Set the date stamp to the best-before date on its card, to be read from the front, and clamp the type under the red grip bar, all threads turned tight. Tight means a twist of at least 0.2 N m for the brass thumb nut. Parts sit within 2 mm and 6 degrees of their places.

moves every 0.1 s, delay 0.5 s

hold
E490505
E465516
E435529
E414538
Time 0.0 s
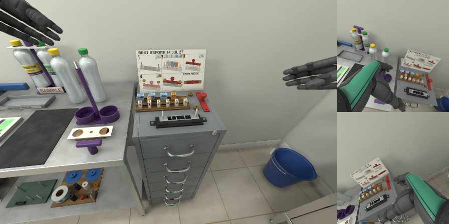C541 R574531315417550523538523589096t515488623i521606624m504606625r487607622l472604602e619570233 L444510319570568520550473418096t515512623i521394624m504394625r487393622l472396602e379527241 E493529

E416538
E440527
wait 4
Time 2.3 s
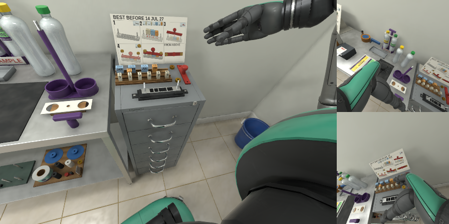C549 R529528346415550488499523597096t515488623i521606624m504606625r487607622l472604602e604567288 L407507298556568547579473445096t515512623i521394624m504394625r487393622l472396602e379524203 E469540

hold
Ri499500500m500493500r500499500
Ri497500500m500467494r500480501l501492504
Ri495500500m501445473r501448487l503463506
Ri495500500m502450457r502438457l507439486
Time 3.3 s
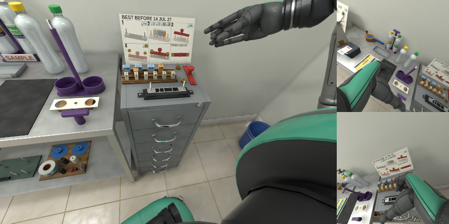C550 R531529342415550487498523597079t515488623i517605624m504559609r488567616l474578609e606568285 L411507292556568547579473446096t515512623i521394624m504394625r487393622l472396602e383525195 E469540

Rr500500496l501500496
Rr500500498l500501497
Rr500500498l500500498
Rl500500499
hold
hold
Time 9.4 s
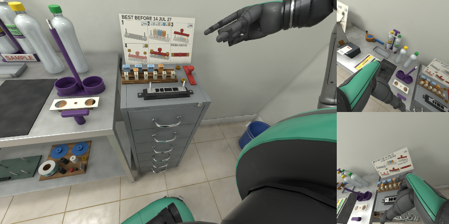C550 R531529343416553486498523597069t515489623i515603624m506543574r490540566l479539560e607566286 L411507292556568547579473446096t515512623i521394624m504394625r487393622l472396602e383525195 E469540

R464521536503492470500t500510500i500488500e442418529 L500499499
R464521531502491473500t500509500i500489500
R472516523502493480500t500509500i500494500
R485509512502496488500t500510500i500496500
R495503504t500500499i500496499
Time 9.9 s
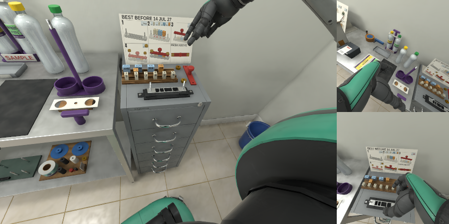C550 R517539358452585479495522597039t515507625i515580626m506543574r490540566l479539560e608523298 L411507292556568547579473446096t515512623i521394624m504394625r487393622l472396602e383525195 E469540

Rt501510497i502487496m500500498r500501499l500500499
Rt500503500i499500500m500501500r500501500l501500500
R500499500500500500500i499504501m500500501r500500501
Ri499505501m500500501r500500501l500500501
R501499500t500510497i501490497m500500499r500500499l500500499 B500500501
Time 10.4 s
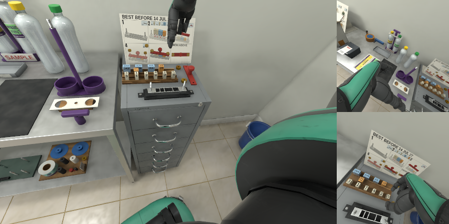C550 R505549371493597478491521597018t515522625i515567626m506543574r490540566l479539560e582496309 L411507292556568547579472446096t515512623i521394624m504394625r487393622l472396602e384525194 E469540

R505500500500501500500t500502500i500501500m499500500r500500501l500501500 B501502503
R510500501m500500501r500500501l501500500 B501504505
R514500502500501500500m500500501r500500501l500500501 B502506507
R518499501500502500500 B502507509
R522499501500503500500 B503509511
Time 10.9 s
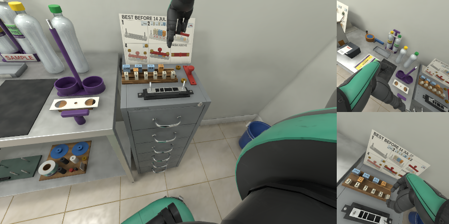C550 R504549372494597479491521597012t515526624i515564625m506544574r490540566l479539560e581495309 L410507292556568547579473446096t515512623i521394624m504394625r487393622l472396602e383525195 E469540

R526500502500503500500 B503511513
R530500502500503500500 B504513514
R532499502500503500500 B504514516
R534499501500503500500 B505514517
R536500501500503499500 B505515519
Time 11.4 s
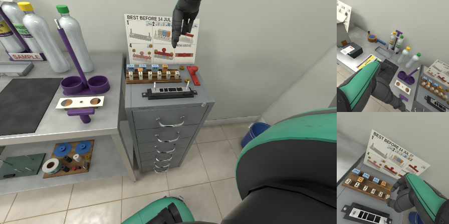C550 R514548370492597479496521598010t515529624i515565625m506544575r490540567l479539560e588496304 L413506292557568546578473444096t515512623i521394624m504394625r487393622l472396602e383524195 E469540

R539500501500504499500 B505516519
R539500500500504499500 B505516519
R538499499500504500500 B505516519
R538500499499504500500 B505516519
R537500499499504499500 B505516519
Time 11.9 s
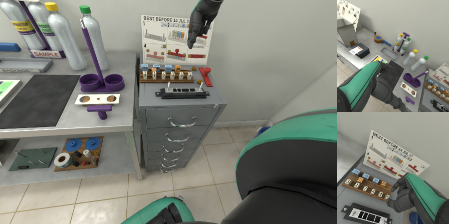C550 R521551377491597480500521598010t515529624i515565625m506544575r490540567l479539560e591506307 L405510297557568547579473445096t515512623i521394624m504394625r487393622l472396602e377527200 E469540

R535499498500503499500 B505515518
R533500498500503499500 B504514517
R531500498500503499500 B504513515
R528500498500503500500 B503512514
R524499498500502500500 B503510512
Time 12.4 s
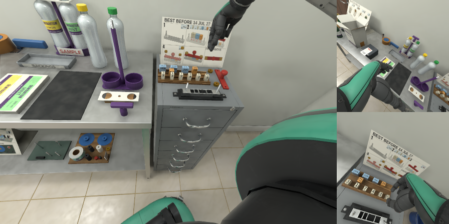C550 R544546373489597480507521598010t515529624i515565625m506544575r490540567l479539560e602519297 L407505293557568547578473444096t515512623i521394624m504394625r487393622l472396602e377523195 E469540

R519500498499502499500 B502508510
R516500498 B502506507
R511500499500501500500 B502505505
R507499499500501500500 B501503503
hold
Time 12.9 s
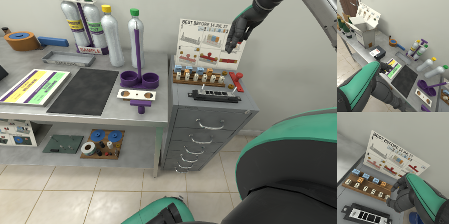C549 R562547372488597481511520597010t515529624i515565625m506544575r490540567l479539560e610532295 L411505292556568547579473445096t515512623i521394624m504394625r487393622l472396602e383523194 E469540

hold
hold
hold
hold
hold
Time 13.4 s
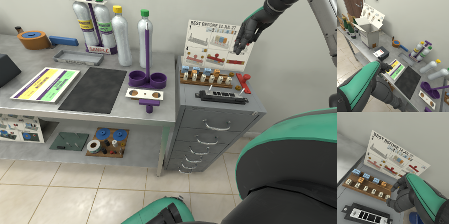C550 R572548372488597481515521597010t515529624i515565625m506544575r490540567l479539560e612539295 L412506295557568546578473444096t515512623i521394624m504394625r487393622l472396602e383524198 E469540

hold
hold
R499503501502500503500t500498500i500503500
R497508502504499507500
R494517503506498512500
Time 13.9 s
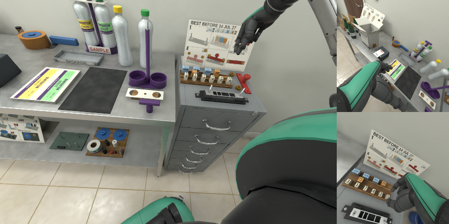C550 R572548372488597481515521597010t515529624i515565625m506544575r490540567l479539560e612538295 L413506295557568546578473444096t515512623i521394624m504394625r487393622l472396602e383524198 E469540

R491526503507497515500
R485534502508497516500
R481537500509497516500
R483536499509497516500
R489532500508497515500
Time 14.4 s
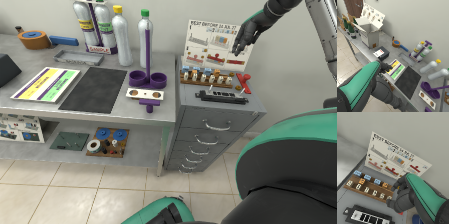C550 R571550373482597484513518597013t515527624i515567625m506544575r490540567l479539560e612542294 L413506295557568546578473444096t515512623i521394624m504394625r487393622l472396602e384524198 E469540

R495524500507498512500
R499516500505499509500
R500508500
R500503500
hold
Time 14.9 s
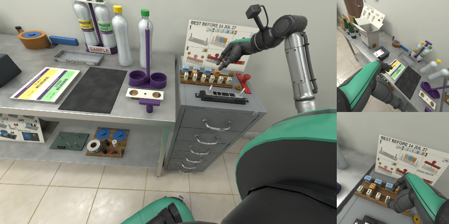C550 R563567374456590497505506600014t515527624i515567625m506544575r490540567l479539560e606568286 L413506295557568546578473444096t515512623i521394624m504394625r487393622l472396602e384524198 E469540

hold
R500508499
R500516500t500504500i500499500
R500519500t500506500i500496500
R500515500
R500508499t500505500i500496500
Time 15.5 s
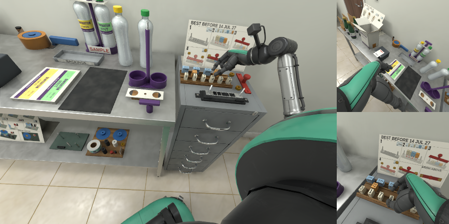C550 R561573374447585501503501600014t515527624i515567625m506544575r490540567l479539560e602578280 L413506295557568546578473444096t515512623i521394624m504394625r487393622l472396602e384524198 E469540

Rt499500500i500498500
Rt500506498i500495499m500500499r500500499l500500499
R500500500t501512496i501489497m500500497r500500497l501500497
Rt502517494i502484495
Rm500500497r500500497l501501497
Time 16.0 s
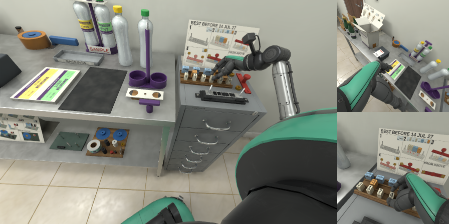C550 R561579374447585501503501600008t515531625i516565625m506544575r490540567l479539560e600581277 L413506295557568546578473444096t515512623i521394624m504394625r487393622l472396602e384524198 E469540

Rt501516495i503483494m500500497r500500497l501500497
R500498500m500500497r500500497l500500498
R500491500m500500497r500500497l500500498
R500482500
R500477500m500500497r500501497l500501498
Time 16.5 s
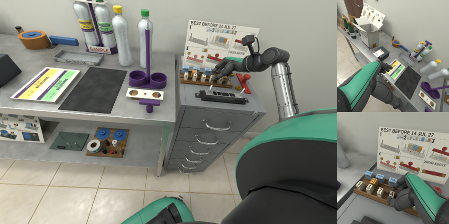C550 R561580374447585501503501600005t515534624i515563625m506544572r490540564l479539558e600581277 L413506295557568546578473444096t515512623i521394624m504394625r487393622l472396602e384524198 E469540

R500479500
R501488500m500500497r500501498l500501498
R501495500
R500499500500500501500m500501497r500501498l500501498
hold
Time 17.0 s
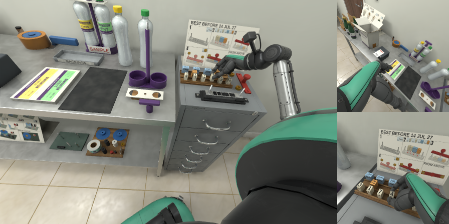C550 R561577374447585501503501600005t515534624i516563625m506544568r490540560l479540554e601580278 L413506295557568546578473444096t515512623i521394624m504394625r487393622l472396602e384524198 E469540

R500500498
R500498492r499502499e503500494
R501498484
R502500472
R504504463501501499500
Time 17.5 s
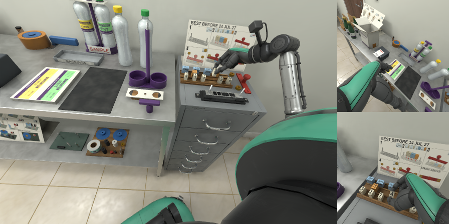C550 R562571374447585501503501600005t515534624i516563625m507544564r490541557l478541552e602577280 L413506295557568546578473444096t515512623i521394624m504394625r487393622l472396602e384524198 E469540

R504504459
R504502461501501500500
R503502469
R502503480
R501503490
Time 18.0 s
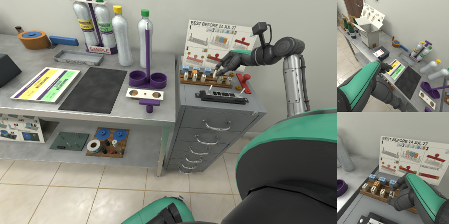C550 R562571368446584501503500600005t515534624i516563625m507545563r490543555l478542551e602580275 L413506295557568546578473444096t515512623i521394624m504394625r487393622l472396602e384524198 E469540

hold
hold
hold
R500501500
R500503500
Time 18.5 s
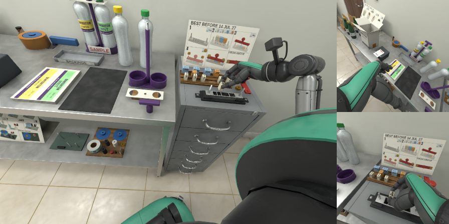C550 R564572351447585504505498600005t515534624i516563625m507545563r490543555l478542551e598587261 L413506295557568546578473444096t515512623i521394624m504394625r487393622l472396602e384524198 E469540

R501505500500501499500
R501505500
R500505500
R500505500
R500505500
R500505500
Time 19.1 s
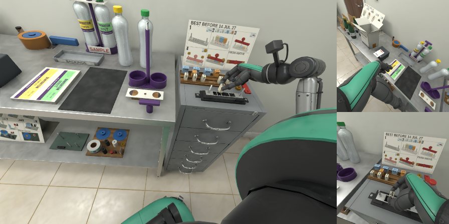C550 R564573350447585503505499600005t515534624i516563625m507545563r490543555l478542551e598588260 L413506295557568546578473444096t515512623i521394624m504394625r487393622l472396602e384524198 E469540

R500505500
R500506500
R500506500
R500505500
R500505500
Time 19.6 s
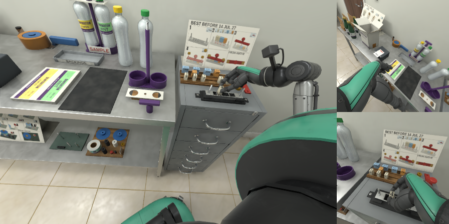C550 R564576350448585504506499600005t515534624i516563625m507545563r490543555l478542551e597588258 L413506295557568546578473444096t515512623i521394624m504394625r487393622l472396602e384524198 E469540

R500505500
R500504500
R500503500
R500500500
hold
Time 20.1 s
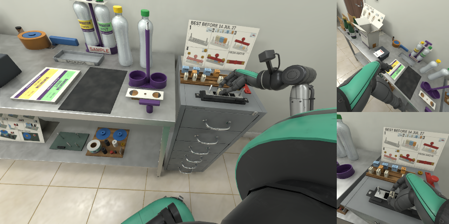C550 R564579350448585504506499600005t515533624i516563625m507545563r490543555l478542551e597589257 L413506295557568546578473444096t515512623i521394624m504394625r487393622l472396602e384524198 E469540

hold
hold
hold
hold
Rt502515495i502485495
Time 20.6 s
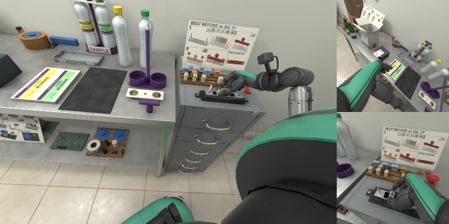C550 R564580350448585504506499600005t515534624i516563625m507545563r490543555l478542551e596589256 L413507295557568546578473444096t515512623i521394624m504394625r487393622l472396602e384524198 E469540

Rt501507498i501493498
Rt500499500i501500500
Ri500501500
Rt500498500i500501500
Rt500498500i500502500
Rt500497500i500503500
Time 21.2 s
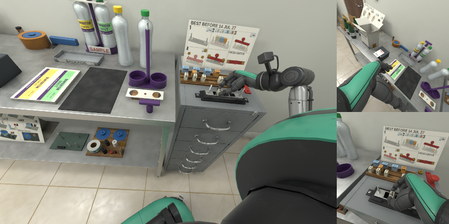C550 R564580350448585504506499600005t515533624i515563625m507545563r490543555l478542551e596589256 L413506295557568546578473444096t515512623i521394624m504394625r487393622l472396602e384524198 E469540

Rt500498500i500502500
Rt500497500m500499505r500499502l500499501
R500493501m500498507r500498506l501498505
R499483504500500499500t500498500m500498508r500498504l500499504
R496479517499500495500m500500506r500499507l501499506
R493483535498500489500i499500500r500499505
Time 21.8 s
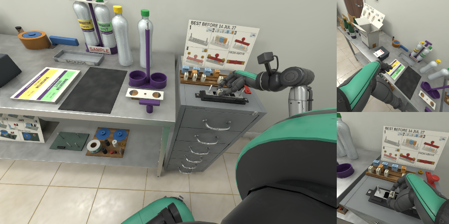C550 R564580350448585504506499600010t515530624i516566625m507545563r490543555l478542551e596589256 L413506295557568546578473444096t515512623i521394624m504394625r487393622l472396602e384524198 E469540

R491489548499499486500m500500502r500499505l501499504
R491494552500499487500m500500502r500500502
R491496553500499489500r500500501
R492497552500499491500
R494498544500500494500
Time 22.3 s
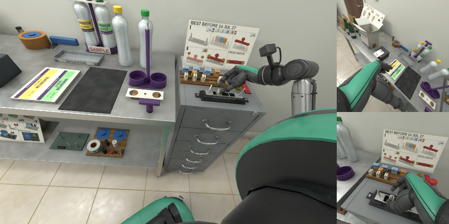C550 R563575353450586503506499600013t515527624i516568625m507543571r490541561l478540555e599586262 L413506295557568546578473444096t515512623i521394624m504394625r487393622l472396602e384524198 E469540

R496501532500500497500
R497502519
R498501508501500500500
hold
R500500500
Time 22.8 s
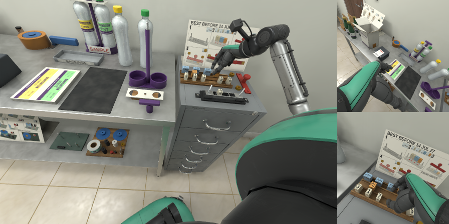C550 R560572378469595500503501600013t515527624i515568625m507543574r490540566l479539559e606567287 L413506295557568546578473444096t515512623i521394624m504394625r487393622l472396602e384524198 E469540

hold
R500506500
R499514499
R499518499t500504500i500495500
R500516500
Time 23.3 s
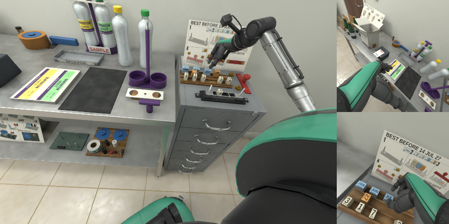C550 R558573388472596499503501600013t515527624i515568625m507543574r490540566l479539559e606559293 L413506295557568546578473444096t515512623i521394624m504394625r487393622l472396602e384524198 E469540

R500511500t500504500i501495500
R500505500t500504500i501495500
Ri500499500
Rt500504499i500495499
Rt501510497i502489496m500500497r500500497l500500498
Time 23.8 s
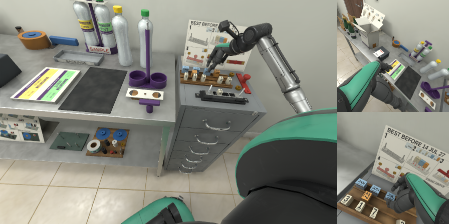C550 R558577388472596500503501600012t515527624i515567625m507543574r490540566l479539559e606562292 L413506295557568546578473444096t515512623i521394624m504394625r487393622l472396602e384524198 E469540

Rt502515495i503482494
Rm500500497r500500497l501500497
Rt501517494m500500497r500500497l501501497
R500494499m500500497
R500485500t501516495m500500497r500500497l500500498
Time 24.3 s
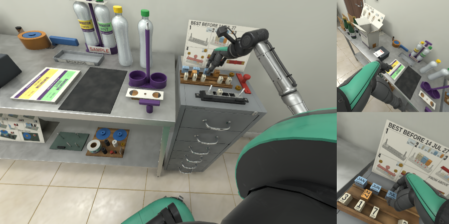C550 R558580388472596500503501600006t515531624i515563626m507543574r490540566l479539559e606563291 L413506295557568546578473444096t515512623i521394624m504394625r487393622l472396602e384524198 E469540

R500478500i503483494m500500497r500500497l500500498
R501478500
R501484499t502516495m500500497r500501497l500501498
R501492500
Rm500500497l500501498
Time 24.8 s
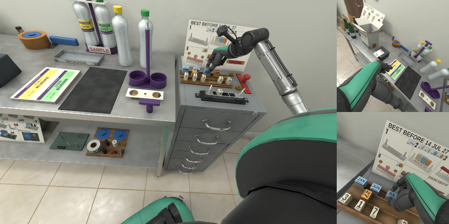C550 R558579388472596500503501600005t515532624i516562625m507543569r490540561l479540555e606563291 L413506295557568546578473444096t515512623i521394624m504394625r487393622l472396602e384524198 E469540

hold
Rm500501498r500501499l500501499
R501497494
R503494485
R507493473500501500500t503516495m500501500r499502499
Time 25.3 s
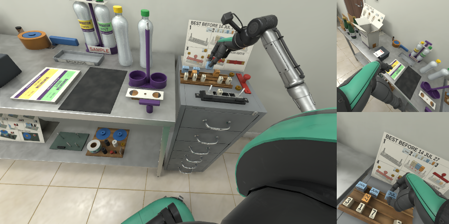C550 R558571388472596500503501600005t515532624i517562626m507544565r490541557l478540552e606559294 L413506295557568546578473444096t515512623i521394624m504394625r487393622l472396602e384524198 E469540

R513494462
R518496454500501500500
R519497451499501499500
R517499452499501499500e499523467
R515501452e498521466
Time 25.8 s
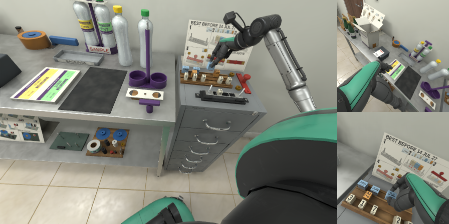C550 R559570384472596500503501600005t515532624i517562626m507545562r490542556l478542551e606561292 L413506295557568546578473444096t515512623i521394624m504394625r487393622l472396602e384524197 E469540

R511505459
R507507470498500499500
R503506484
R501503494499500500500
hold
